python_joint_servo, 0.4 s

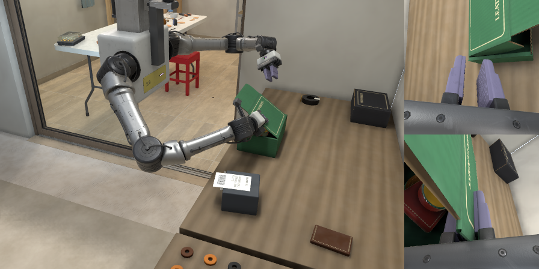R joints 51 36 -50 92 115 -42 -113, 600 -83 127, 25 95 -19, 55 2 84, 10. L joints 81 51 -69 105 98 -52 -61, 577 150 227, 37 -71 -60, -79 11 -61, 19. Torso joints 242. Base. Camera 814 -1299 739, -31 81 -49, 93 37 3
right.servo_j([0.893, 0.635, -0.870, 1.614, 1.999, -0.731, -1.966])
right.gripper.move(0.010)
left.servo_j([1.412, 0.887, -1.210, 1.835, 1.703, -0.911, -1.071])
left.gripper.move(0.019)
torso.move(0.242)
base.move(0.000, 0.000, 0.000)

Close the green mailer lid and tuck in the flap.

right.servo_j([0.888, 0.634, -0.871, 1.613, 2.000, -0.729, -1.964])
right.gripper.move(0.005)
left.servo_j([1.599, 0.703, -1.322, 1.783, 1.599, -1.191, -0.721])
left.gripper.move(0.057)
